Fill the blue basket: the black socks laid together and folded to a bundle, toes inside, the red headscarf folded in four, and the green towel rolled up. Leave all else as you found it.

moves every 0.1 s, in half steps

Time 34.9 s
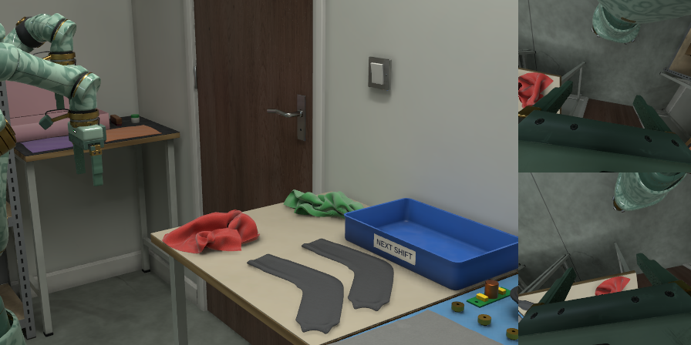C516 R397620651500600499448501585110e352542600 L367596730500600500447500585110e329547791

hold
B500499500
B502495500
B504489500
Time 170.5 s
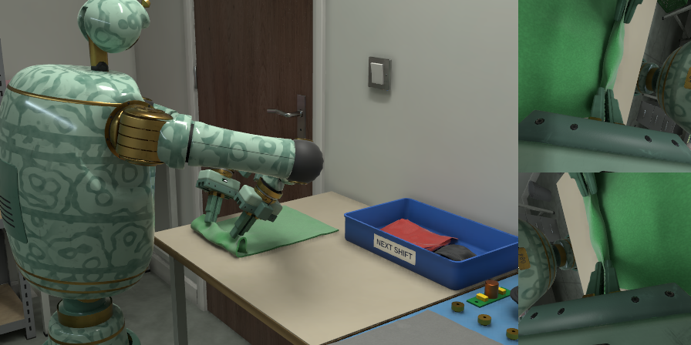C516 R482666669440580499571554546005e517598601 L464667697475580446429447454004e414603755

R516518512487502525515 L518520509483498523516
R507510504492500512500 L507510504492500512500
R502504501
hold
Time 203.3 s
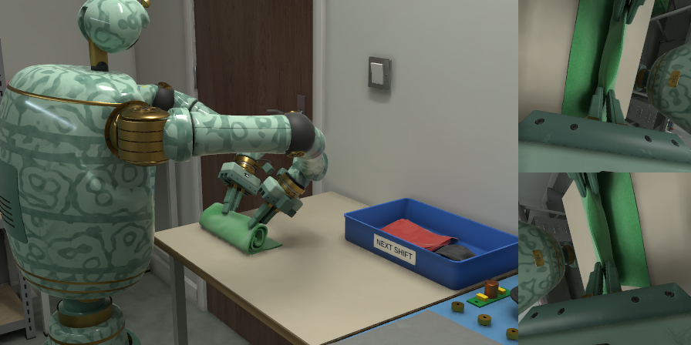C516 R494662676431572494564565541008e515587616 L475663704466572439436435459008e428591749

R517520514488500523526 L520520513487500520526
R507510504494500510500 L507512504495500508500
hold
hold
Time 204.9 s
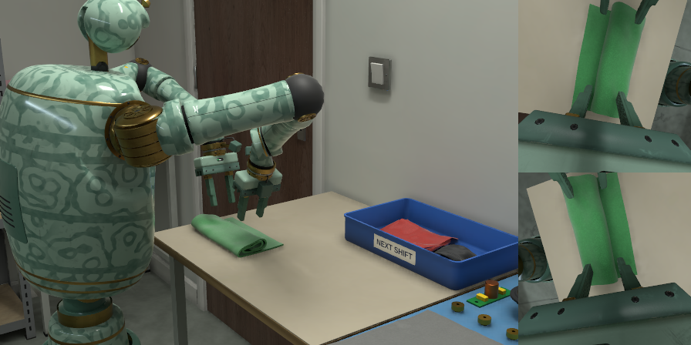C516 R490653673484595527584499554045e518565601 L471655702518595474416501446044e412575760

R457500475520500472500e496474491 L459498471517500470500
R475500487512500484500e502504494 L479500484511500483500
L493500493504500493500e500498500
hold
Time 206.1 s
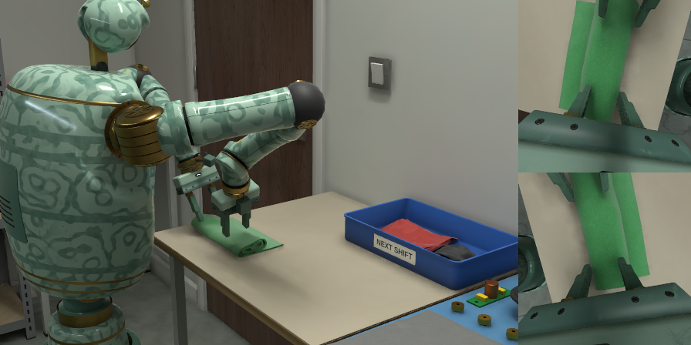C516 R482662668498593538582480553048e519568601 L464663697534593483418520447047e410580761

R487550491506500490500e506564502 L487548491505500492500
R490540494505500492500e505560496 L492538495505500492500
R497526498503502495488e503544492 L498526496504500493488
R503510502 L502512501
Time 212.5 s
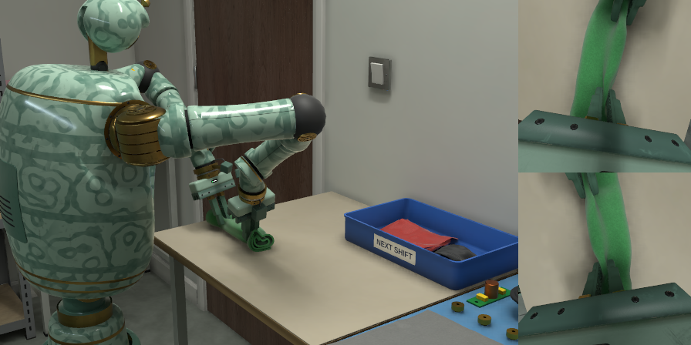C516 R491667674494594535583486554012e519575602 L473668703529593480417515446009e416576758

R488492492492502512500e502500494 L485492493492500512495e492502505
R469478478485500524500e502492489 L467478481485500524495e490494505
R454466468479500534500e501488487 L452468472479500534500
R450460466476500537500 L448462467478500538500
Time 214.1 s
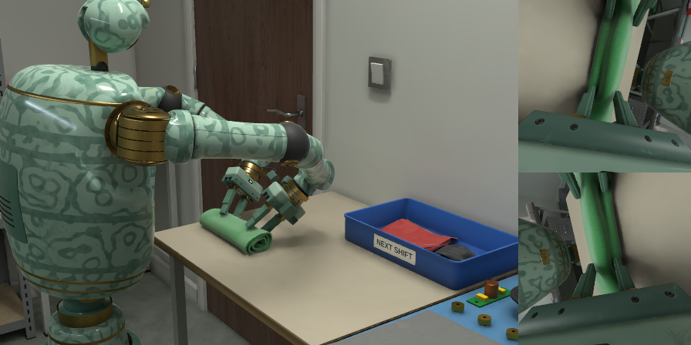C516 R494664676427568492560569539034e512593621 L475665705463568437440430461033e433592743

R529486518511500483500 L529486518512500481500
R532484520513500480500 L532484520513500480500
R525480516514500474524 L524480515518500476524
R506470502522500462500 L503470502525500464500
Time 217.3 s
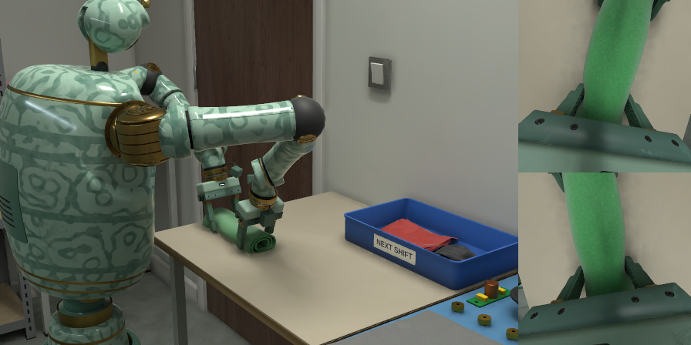C516 R493671673483595527584500554066e519576604 L474673705518595473416500446068e418578756

R500498500500500500490
hold
R498500499500500500510
hold
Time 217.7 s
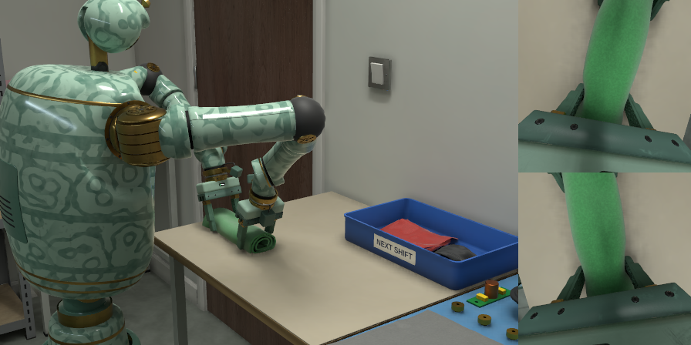C516 R493671673483595527584500554069e519576604 L474673705518595473416500446068e418578756

hold
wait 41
R500498500500500500490 L498498499500500500490
R500498500500500500490 L498498499500500500490
R500498500500500500490 L500498500500500500490
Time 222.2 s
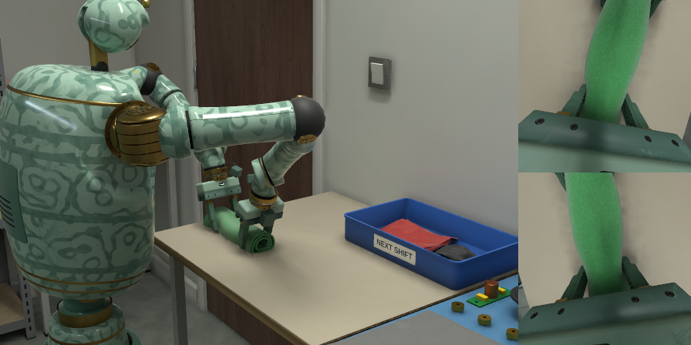C516 R493671673482595527584500554059e519576604 L474672705518595473416500446051e418578756

R498498499500500500490 L500500500500500500490
R498500499500500500490 L498500499500500500490
R500500500500500500490
L498498499500500500497
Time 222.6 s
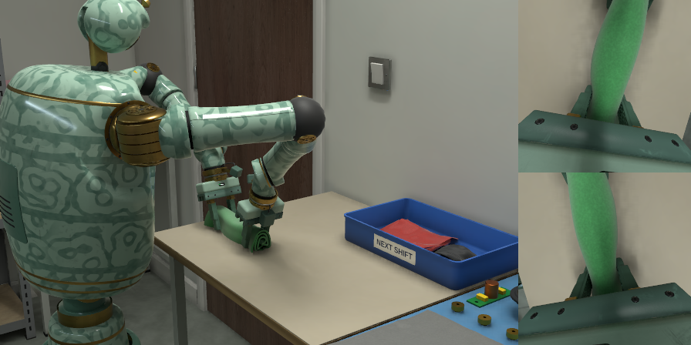C516 R493671673482595527584500554040e519576604 L474672705518595473416500446039e418578757

hold
R498498499500500500490 L500500500500500500490
R498498499500500500490 L500500500500500500490
R499498497500500500490 L500500500500500500490
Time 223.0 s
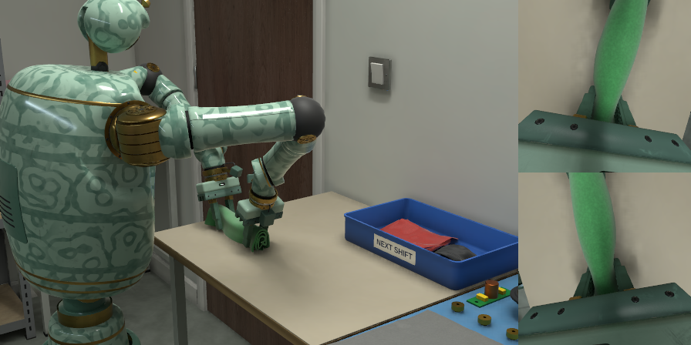C516 R493671673482595527584500554025e519576604 L474672705518594472416500446025e418578757

R501500498500500500490 L500498500500500500490
R501500498500500500490 L497498501500500500490
R500500500500500500490 L497500501500500500490
R498498499500500500490 L499500502500500500490
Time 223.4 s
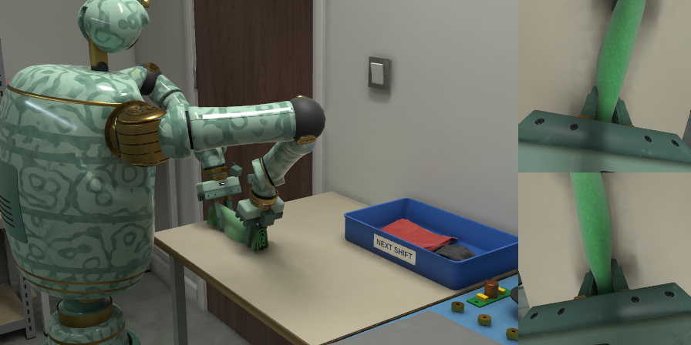C516 R493671673482594528584500554021e519577603 L474672705518594472416500446021e418578757

hold
R501496498 L499498502
R503478499500500496500 L499480502503498499500
R503454499502500494500 L499456502504498498500
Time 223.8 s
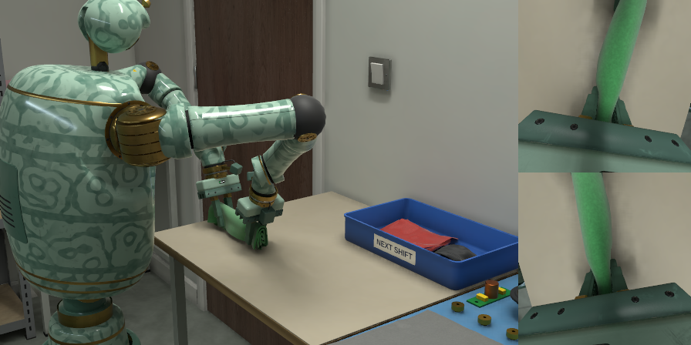C516 R493668673483595528584499554020e519575603 L474670706519594473416501445021e418577757

R508426503504500493500 L504428505503500495500
R515408507504500493500 L512408508504500493500
R525400513505500492490 L520400513505500492500
R532402520505500492500 L528402520507500493500
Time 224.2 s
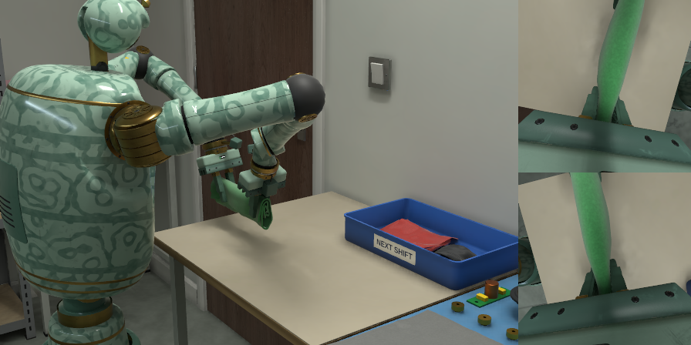C516 R497650675488594532584492554019e519564598 L477651707524594476417508446021e413566758

R542408527505500492500e489446488 L538408526505500492500
R549414531505500492500e486454496 L546414532505500492500
R552426533505500492500e490468501 L548426533505500492500
R551442532504500490500 L546440532506500494500
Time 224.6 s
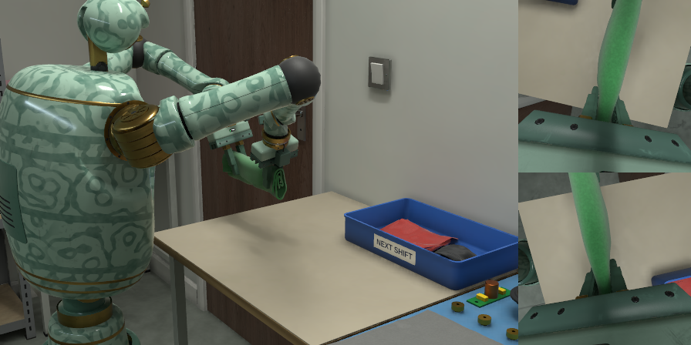C516 R507633682493594535583486554019e516556597 L486635714529593480417514446021e411558757

R544454528504500493500 L542454527505500496500
R535470520503500495500 L532468520503500495500
R521484511 L519482512
hold
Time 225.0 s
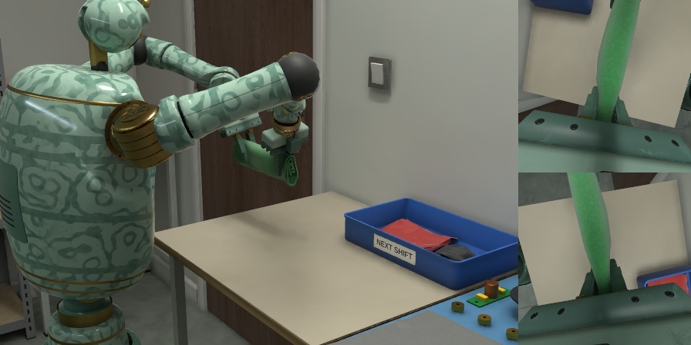C516 R513628686495593536583484554019e516554598 L492629717531593481417517446021e412556756

R500498500
hold
hold
B500496500
B501486500
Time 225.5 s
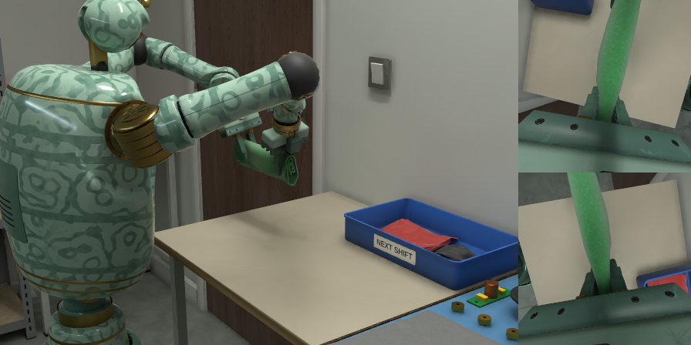C516 R513628685496593536583483554019e516554598 L492629717532593481418517446021e412556755

L501498498 B503475500
L503498495 B504464501
B505454501
B506446501
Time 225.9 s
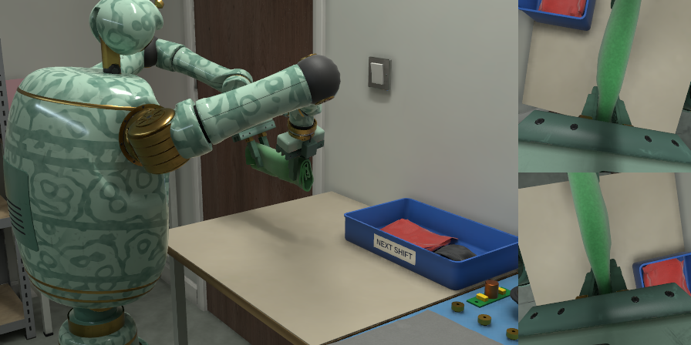C516 R523628672495593536583483554019e525554587 L503629704532593481418517446021e421556744

B507441500
B507436500
B507433501
B507433501
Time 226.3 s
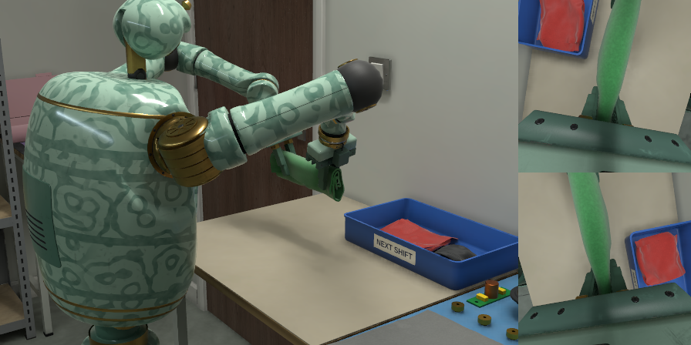C516 R540628652495593536583483554019e541554567 L519629683532593482418517446021e437556724

B507435501
B507438500
B506444500
B505452500
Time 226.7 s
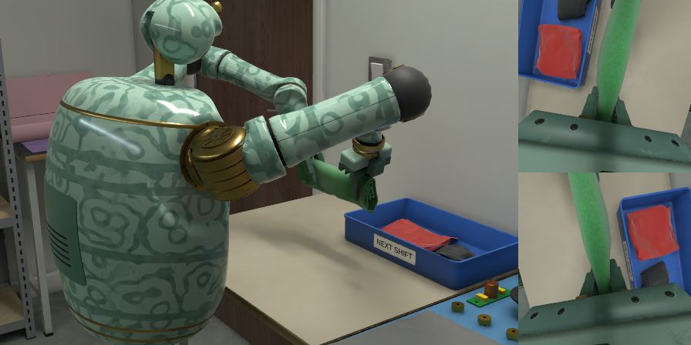C516 R556628632495593536583483554019e557554547 L535629664531593482418517446021e453556704

B504461501
B503471501
B502482500
hold
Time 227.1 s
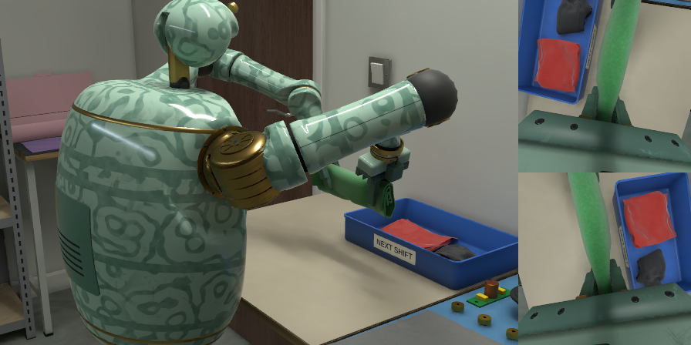C516 R563628624495593536583483554019e566554537 L542629656532593482418517446021e461556694

hold
hold
hold
hold
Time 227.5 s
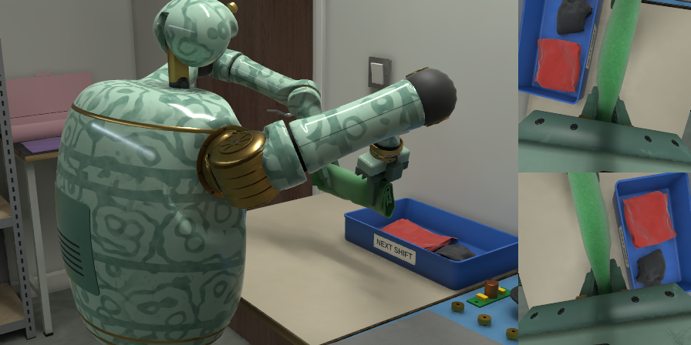C516 R562628624495593536582483554019e566554537 L542629656532593482418517446021e461556694

R521492511503500495500 L522492510503500495500
R546486525507500490500 L546486525507500490500
R572482539511500483500 L573480538511500483500
R591480547514500478500 L592478545513500480500
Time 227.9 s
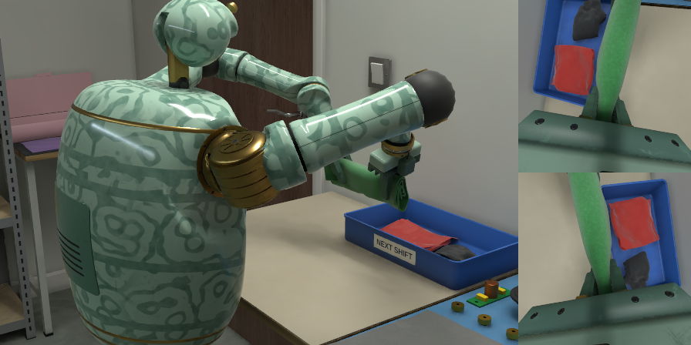C516 R573625630502591540581475553018e566555539 L552626662539591486419526447021e464557693

R600482552515500476500 L601480551515500476500
R602486556518502476500 L603486554515500476500
R601494558518502476500 L602494556515498476500
R601504558516500475500 L602502556516498475500
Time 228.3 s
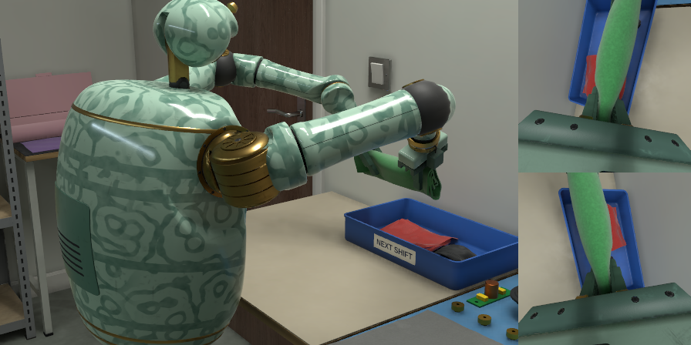C516 R594623642516585550575457550018e566560546 L573624673552585496425543450020e474561688

R597522556516500475500 L598520554516500475490
R590540553518502476500 L591540551515500474500
R570568543518502476500 L569566540515500474500
R545588529515502476500 L545586526513500480500
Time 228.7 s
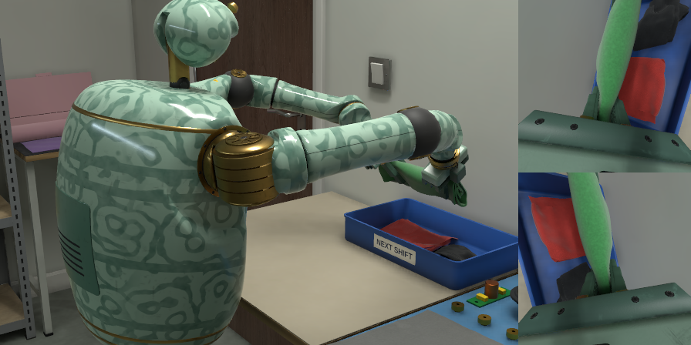C516 R610634652528577558568441545018e565573556 L590635683565576503433559456018e483574682

R510586507503502495500 L511586505501500498500
R483570489489500517500 L483574489489498517500
R468558479480500530500 L468566479482498529500
R463560476478500534500 L463566476478500534500
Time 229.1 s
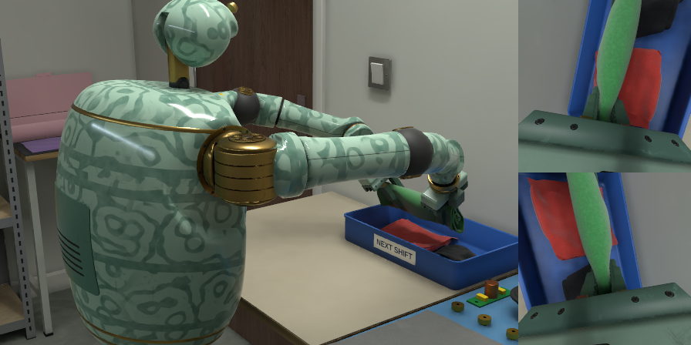C516 R608649649519584551574453548018e563583560 L587651681555583498426547451018e487584678

R462562478477500535500 L465568477477500535500
R468562479478500534500 L470566480478500534500
R478550486481500526500 L479554489484500528500
R485534490488500518540e432548580 L485536490489500517540
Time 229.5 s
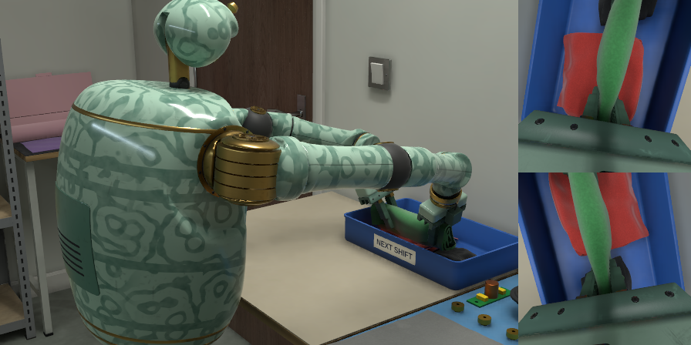C516 R603660646501592539581476553018e556593571 L582663678536592485419523446018e493594667

R487514494493500510540e448530555 L491516492495500508540e527526436
R493502496498500503539e479512522 L495502497498500503535e516512460
hold
R499500497
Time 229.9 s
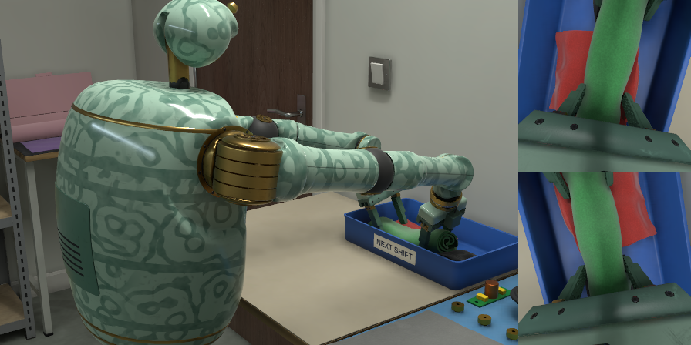C516 R602661646498592538582479554066e549596578 L581664677534592483418520446066e497597658

L499500502
hold
hold
R501494498 L500494500
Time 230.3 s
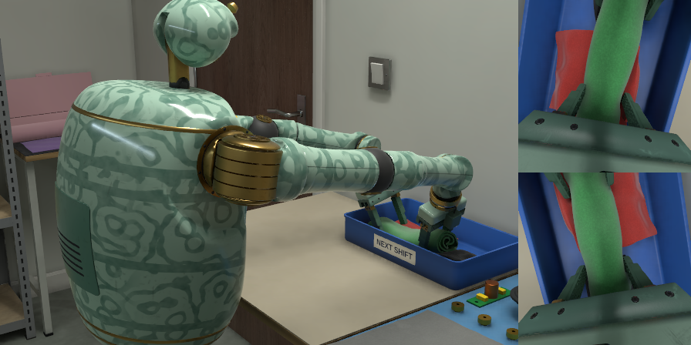C516 R602661646498592538582479554066e549596578 L581664677534592483418520446066e497597658

R500474500e534470470 L502474501e490474534
R497446498e555444445 L500446500e478448564
R493416493 L491416496e468426579
R487394491 L485394490
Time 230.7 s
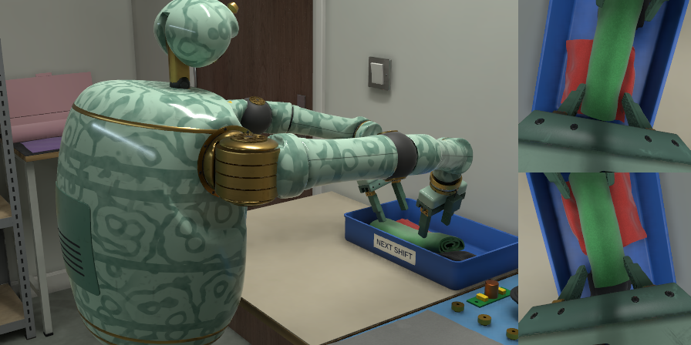C516 R601649645499592538582479553066e558587569 L580652676534592484418521446066e493588669

R478388486500498500500 L477386488
R469392478 L470388480
R452406467 L453402470
R436422456500500500500 L434420458500502500500
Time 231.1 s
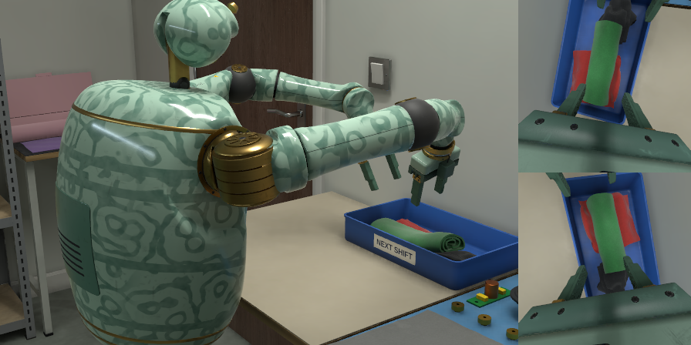C516 R593629640499592538582479554066e564569556 L573631672535592484419521446066e484570680

R420446446 L416442446
R414464442 L408462440
R417480444e505456434 L413480444
R425488450e498464448 L423490450
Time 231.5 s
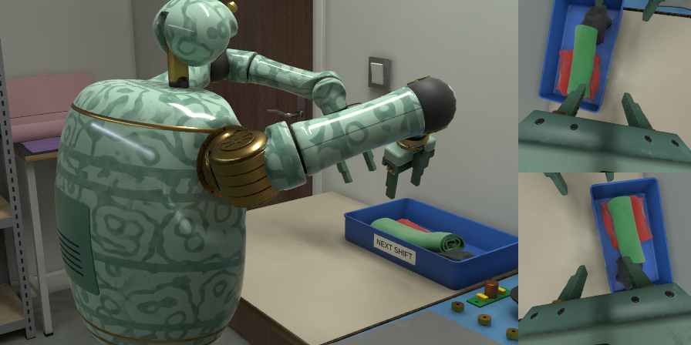C516 R576623629499592539582478553066e566558540 L556624660535592484419522446066e470559689

R441494459 L439496461
R457500470 L455500471
R476498485 L475498484
hold
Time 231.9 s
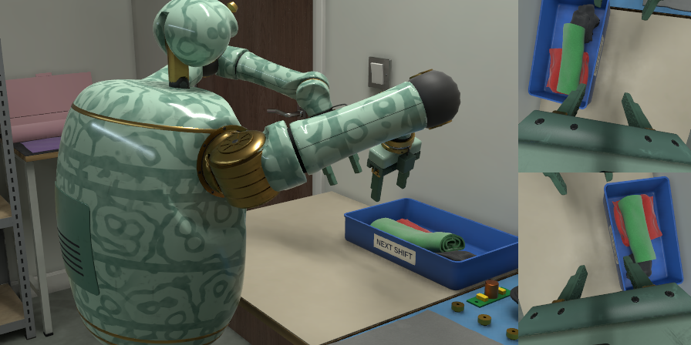C516 R568623624498592539582479553066e566554534 L548624655535592484418521446066e465556692

L498500499
R500500500
hold
hold
hold
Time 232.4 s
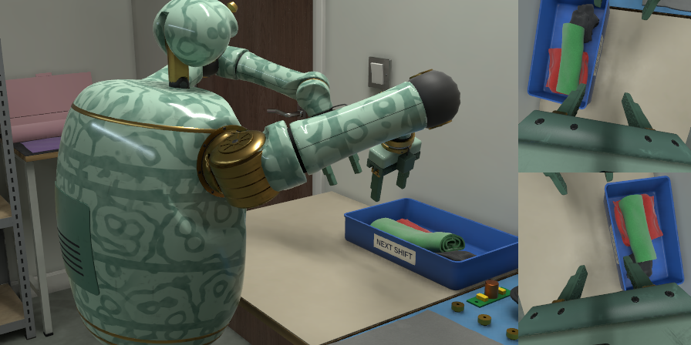C516 R568623624498592538582479554066e566554534 L548624655534592483418521446066e465556692

R499500497 L499498497
hold
hold
R500498500
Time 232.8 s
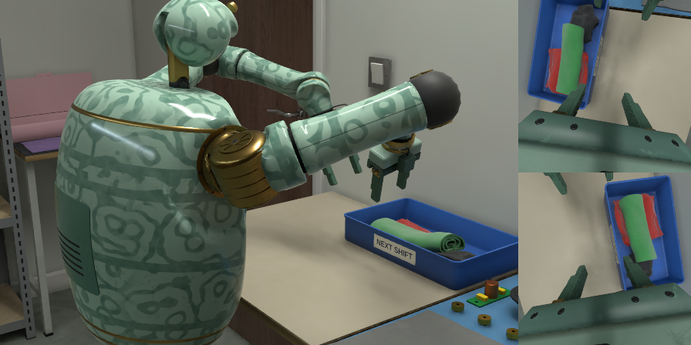C516 R569623624498592538582479554066e566554534 L548624655534592483418521446066e465556692

hold
hold
hold
hold
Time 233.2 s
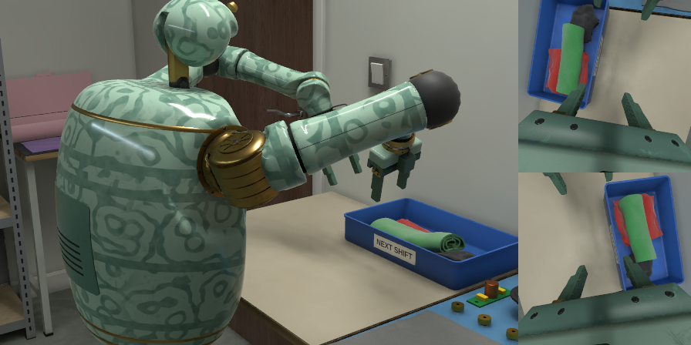C516 R569623624498592538582480554066e566554534 L548624655534592483418521446066e465556692

hold
hold
hold
hold
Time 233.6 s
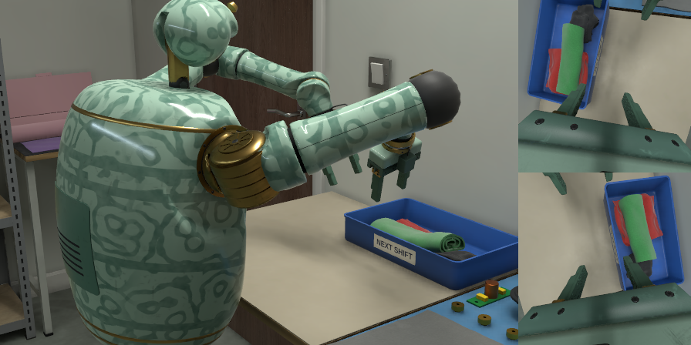C516 R569623624498592538582480554066e566554534 L548624655534592483418521446066e465556692

done
